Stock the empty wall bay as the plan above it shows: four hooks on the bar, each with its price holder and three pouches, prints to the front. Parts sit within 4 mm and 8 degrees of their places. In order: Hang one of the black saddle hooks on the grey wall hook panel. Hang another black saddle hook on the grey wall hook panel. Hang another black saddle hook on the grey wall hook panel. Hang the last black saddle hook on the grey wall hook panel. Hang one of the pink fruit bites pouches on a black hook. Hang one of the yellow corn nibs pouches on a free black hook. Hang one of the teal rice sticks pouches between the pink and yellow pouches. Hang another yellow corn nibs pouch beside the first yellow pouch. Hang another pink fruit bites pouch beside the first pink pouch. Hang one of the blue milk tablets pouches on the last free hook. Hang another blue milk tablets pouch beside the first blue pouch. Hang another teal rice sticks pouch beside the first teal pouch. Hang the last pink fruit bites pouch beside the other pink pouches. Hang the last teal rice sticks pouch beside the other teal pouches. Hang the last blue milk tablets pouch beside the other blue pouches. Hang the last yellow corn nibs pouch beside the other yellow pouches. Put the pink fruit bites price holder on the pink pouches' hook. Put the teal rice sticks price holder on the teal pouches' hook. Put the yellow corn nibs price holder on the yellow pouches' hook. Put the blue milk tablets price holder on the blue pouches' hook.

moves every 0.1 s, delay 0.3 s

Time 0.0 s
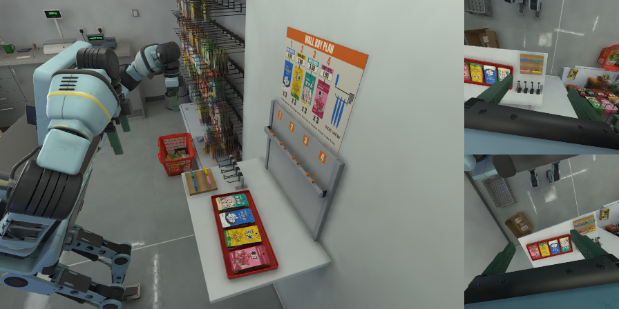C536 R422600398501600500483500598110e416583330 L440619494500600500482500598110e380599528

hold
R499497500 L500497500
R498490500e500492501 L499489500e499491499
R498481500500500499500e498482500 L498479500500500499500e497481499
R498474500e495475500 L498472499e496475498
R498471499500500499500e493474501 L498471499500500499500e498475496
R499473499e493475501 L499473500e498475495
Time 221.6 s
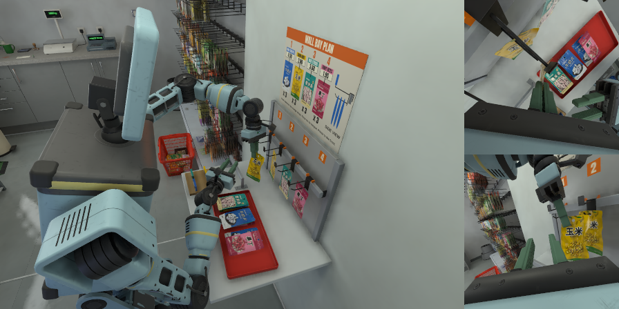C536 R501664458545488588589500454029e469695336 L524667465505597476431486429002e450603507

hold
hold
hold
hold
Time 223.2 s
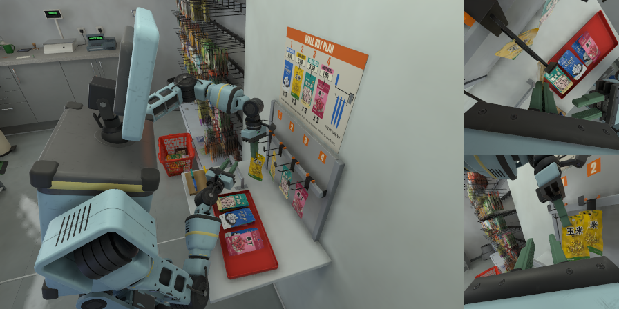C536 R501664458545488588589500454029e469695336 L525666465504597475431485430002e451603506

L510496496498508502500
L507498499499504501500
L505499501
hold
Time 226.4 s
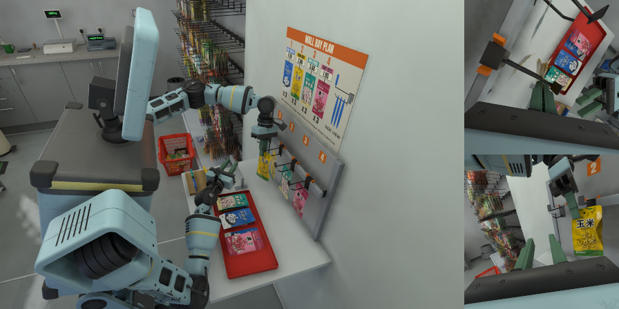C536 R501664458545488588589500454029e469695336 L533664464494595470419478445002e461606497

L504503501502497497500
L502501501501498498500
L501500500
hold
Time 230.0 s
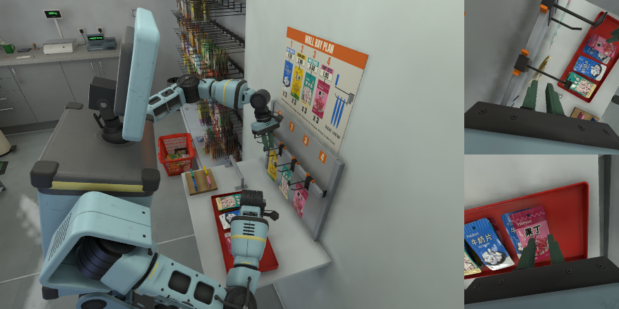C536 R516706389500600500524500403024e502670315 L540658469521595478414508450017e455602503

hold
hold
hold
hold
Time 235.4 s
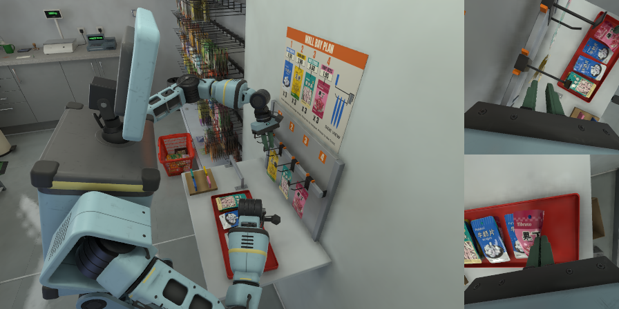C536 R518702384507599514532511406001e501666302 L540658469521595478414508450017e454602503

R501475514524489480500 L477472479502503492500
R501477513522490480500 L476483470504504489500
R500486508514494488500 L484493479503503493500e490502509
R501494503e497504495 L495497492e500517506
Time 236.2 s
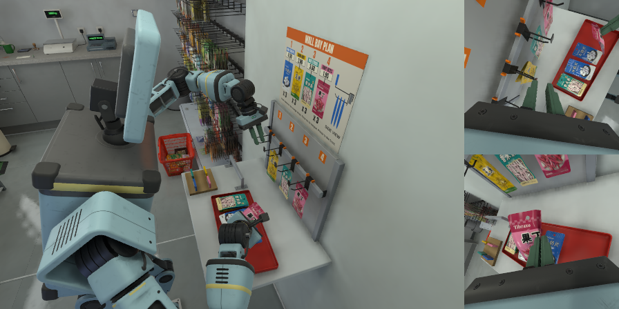C536 R519685393531565570566537435002e489667280 L528642458533593482413522455017e445596509

Le507525500
Le506524499
Le506524498
L500500499e506524497
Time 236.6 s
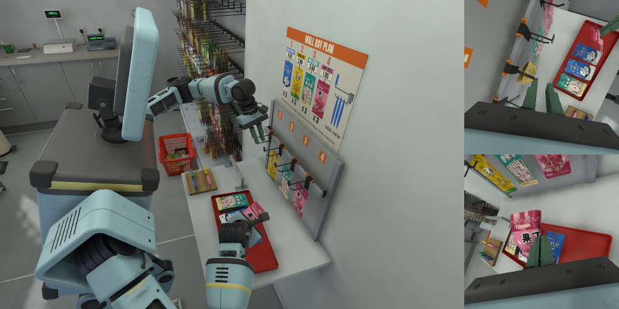C536 R519685393532564570566537435002e489666280 L529642459533593482413522455017e447606510

Le507525495
Le507524494
Le507524493
R500496503504499496500 L495502490501501498533e505522494
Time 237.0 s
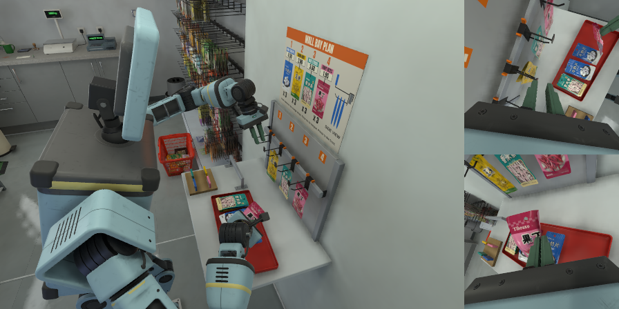C536 R519685393531565570566537435002e489666280 L529642459533593482413521455017e450616509

R501485510512495486500 L484501471503503492500e501515498
R500478516519493479500 L476503455505504488500
R498475519521493476500 L474506449505504488500
R498474521521494474500 L475508449505504489500
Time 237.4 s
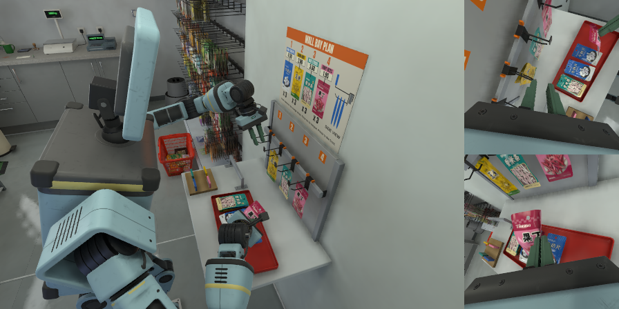C536 R520683394534560573569537438001e488667280 L527642456535592482414524456028e453626506

R499475523519496474500 L477511450505504490500e519526473
R498478522516497476500 L480510455504503492500e523544460
R498484517512499482500 L485508466502502494500e518542461
R498490511508500489500 L491504479501501496500e510526474
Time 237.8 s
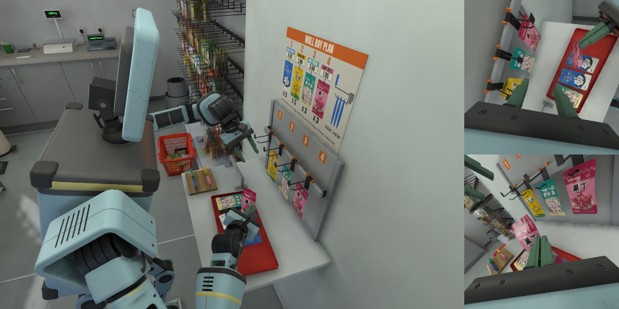C536 R519673403540521589586525455001e481673279 L516645434550585487417543464050e456630504

R499495505504500495500 L496501491e504510488
hold
L500501501
hold
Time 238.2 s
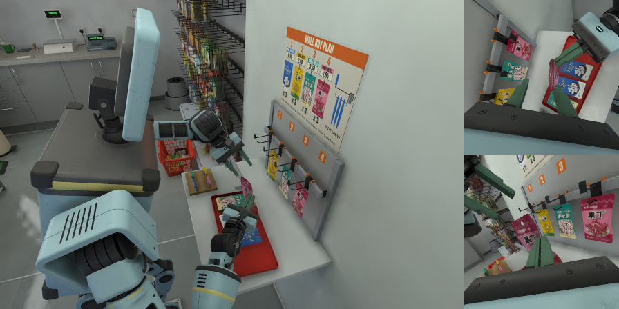C536 R518666409541497591591511459001e474684286 L511647421557581488420551467050e463646489

hold
hold
hold
hold
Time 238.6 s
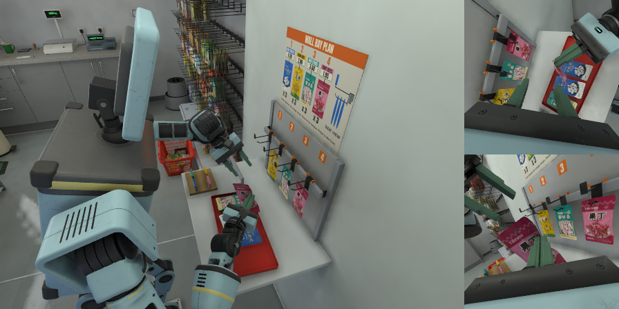C536 R518666409541497591591511459001e473684286 L511647421557581488420551467050e463646489

hold
hold
hold
hold
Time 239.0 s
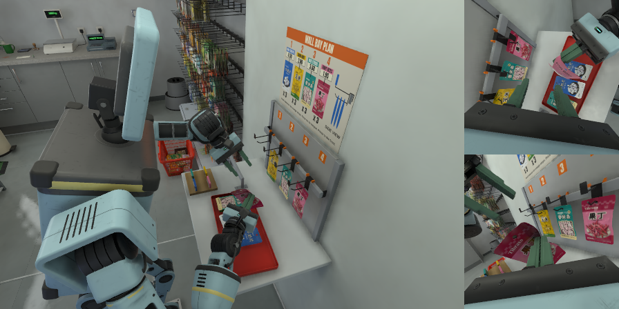C536 R518666409541497591591511459001e473684286 L511647421557581488420551467050e463646489

hold
hold
hold
hold
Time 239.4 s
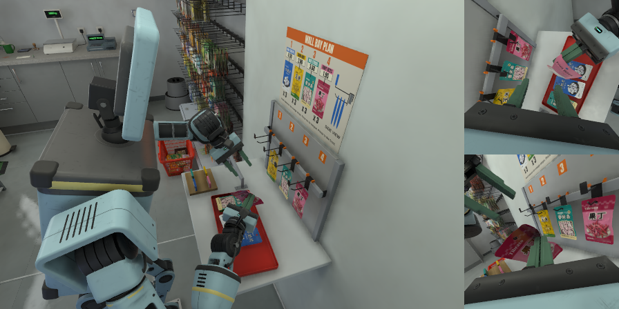C536 R518666409541497591591511459001e473684287 L511647421557581488420551467050e463646489

hold
hold
hold
hold
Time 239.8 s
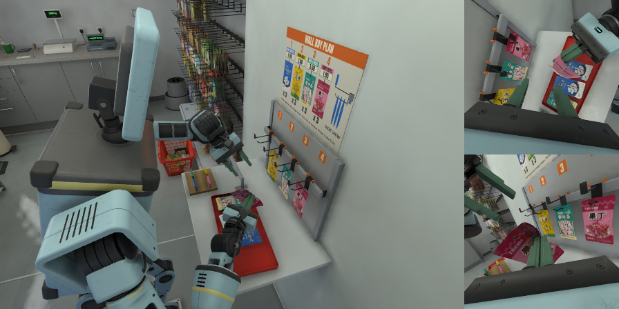C536 R518666409541497591591511459001e473684286 L511647421557581488420551467050e463646489

hold
hold
hold
hold
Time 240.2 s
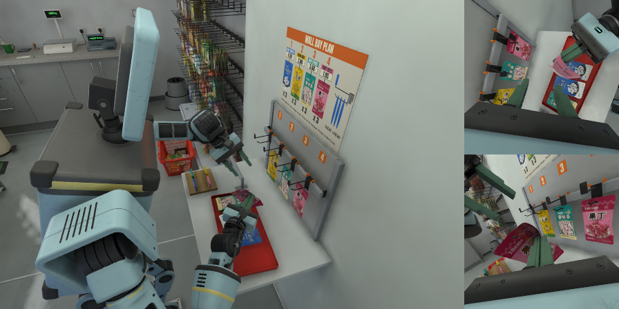C536 R518666409541497591591511459001e473684286 L511647421557581488420551467050e463646489

hold
hold
hold
hold
hold
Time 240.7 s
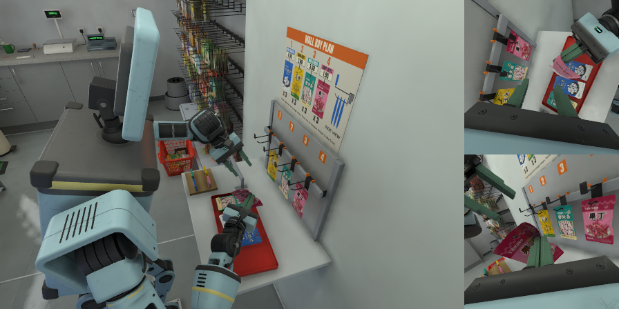C536 R518666409541497591591511459001e473684286 L511647421557581488420551467050e463646489

hold
hold
hold
hold
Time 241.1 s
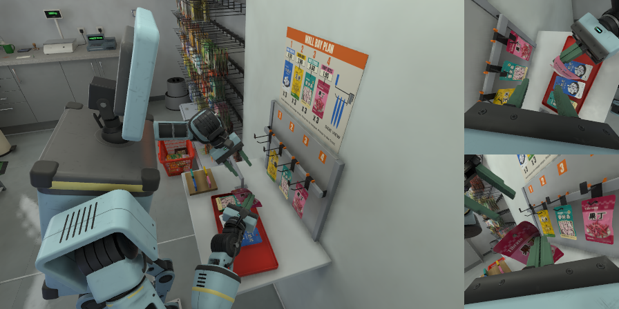C536 R518666409541497591591511459001e473684286 L511647421557581488420551467050e463646489

hold
hold
hold
L499502499498500504500
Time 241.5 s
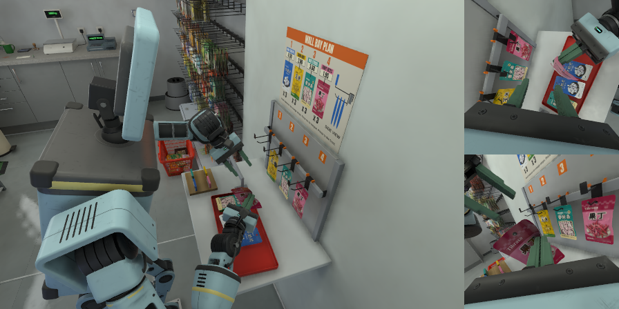C536 R518666409541497591591511459001e473684286 L511647421557581488420551467050e463646489

L497504499495501509500
L495506498490501515500
L493508498487501520500
L492509498486501522500e498517492
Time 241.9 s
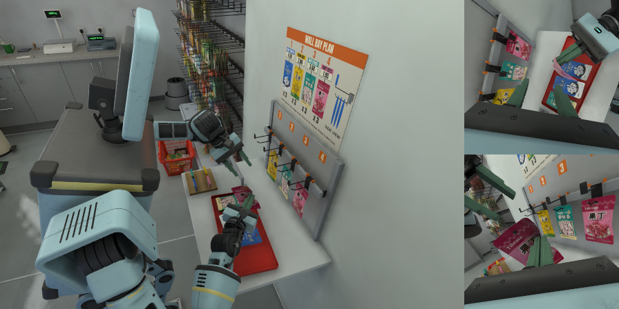C536 R518666409541497591591511459001e473684287 L511648421555583487419549467050e463646488

L493509497486501521500e498519489
L496512495489501516500
L499515493493500510500e496510498
L501519491e495505503
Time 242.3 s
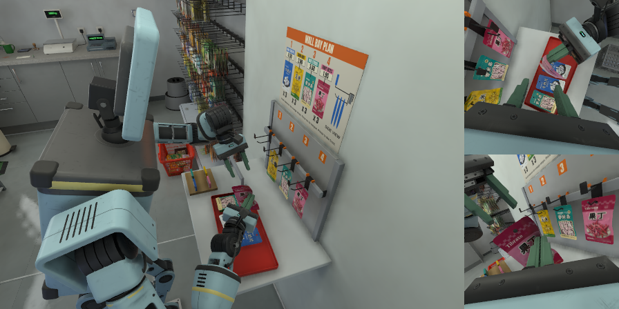C536 R518666409541497591591511459001e473684286 L508651420531590471410519462050e462651486

L502521491499500501500e495505502
L503517493
L502512495500500500460
L501506497500500500460
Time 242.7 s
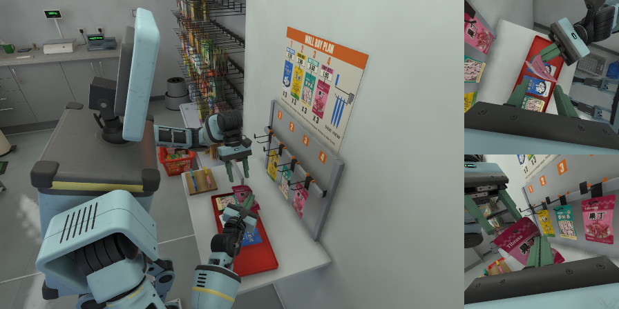C536 R518666409541497591591511459001e473684286 L507656418516590460408499461050e461656485

L500502499500500500465
hold
hold
hold
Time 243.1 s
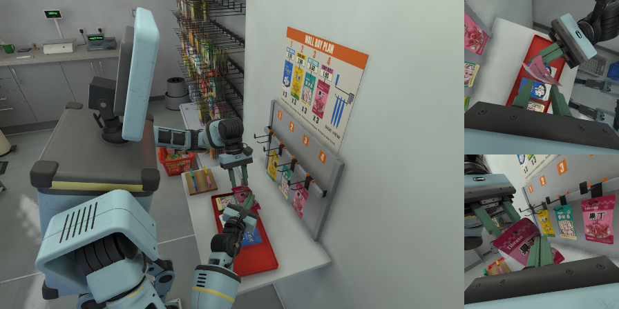C536 R518666409541497591591511459001e473684286 L508663415515590460408499461028e460658484

hold
hold
L500500501500500500495
hold
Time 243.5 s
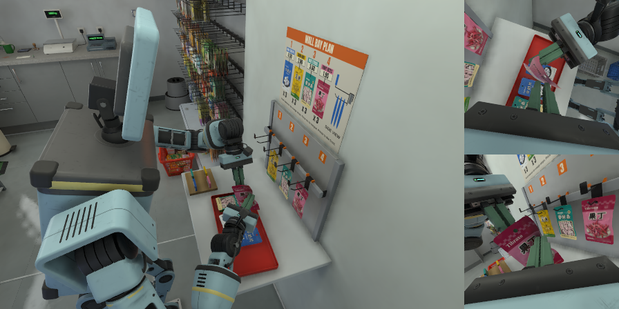C536 R518666409541497591591511459001e473684286 L508663415516590460408499461005e460659484

L500500500
hold
hold
hold
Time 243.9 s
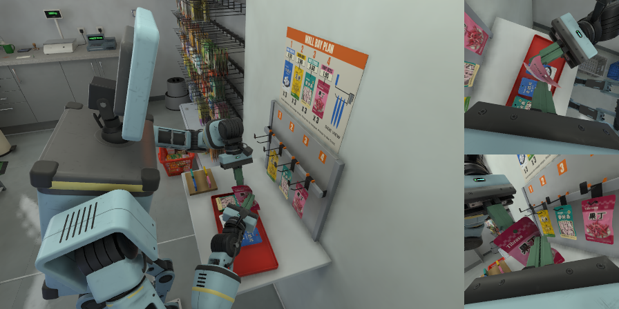C536 R518666409541497591591511459001e473684286 L508663415516590460408499461000e460659484

hold
L500500500500500500540
L500500500500500500540
L500500500500500500540
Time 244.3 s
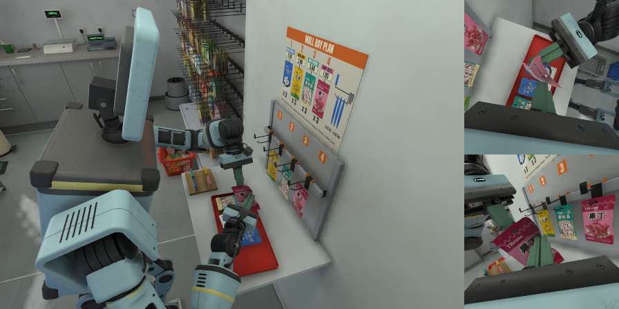C536 R518666409541497591591511459001e473684286 L508663415516590460408499461000e460659484

L500500500500500500536
hold
hold
hold
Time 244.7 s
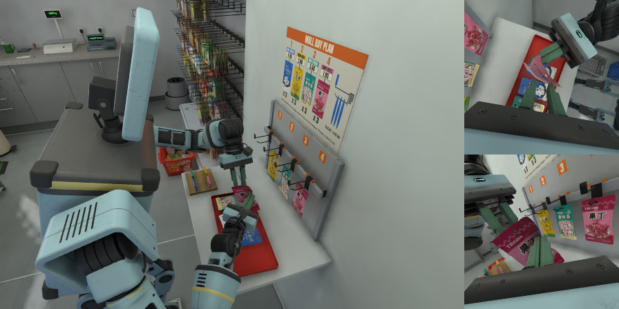C536 R518666409541497591591511459001e473684286 L508663415516590460408499461028e460659484

L500496501
L499492503
L498486506
L497481509e504494500
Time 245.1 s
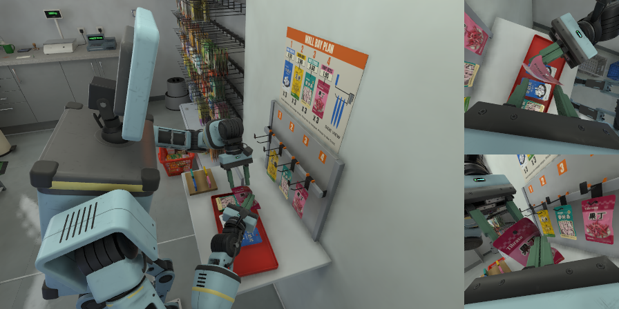C536 R518666409541497591591511460001e473684286 L508663415516590460408499461050e460659484

L497479510502500497500e505495498
L499482507504500494500e504494498
L502487504507500490500e504492500
L504492503509499487500e503491503
